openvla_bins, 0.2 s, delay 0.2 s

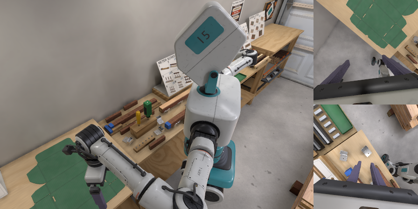R 426 -182 1547, 13 81 57, -1 57 -82, 36. L -179 290 687, 0 77 64, -2 -64 77, 128. Base. Camera 1020, -1 -77 -64

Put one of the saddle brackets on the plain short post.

140 131 138 130 172 148 72 128 128 128 128 128 128 255 128 128 128
